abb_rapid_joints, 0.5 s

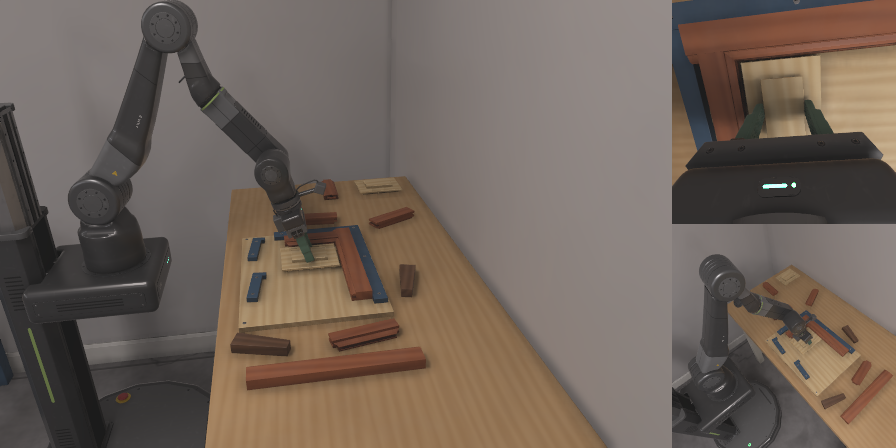R joints 5 38 102 3 23 -7, 540 -102 40, 31 -1 -95, -1 -100 0, 57. Torso joints 469. Base. Camera 465 -1267 655, 11 90 -43, 99 -14 -3
MoveAbsJ [4.9,37.6,101.7,3.0,22.8,-6.9], vmax, fine, tool0;
g_MoveTo 57.5;
Set_torso [469.0];
Set_base [0.0,0.0,0.0];

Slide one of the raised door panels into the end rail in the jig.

MoveAbsJ [4.5,38.7,99.5,2.7,23.9,-6.2], vmax, fine, tool0;
g_MoveTo 42.2;
Set_base [0.0,0.1,0.0];
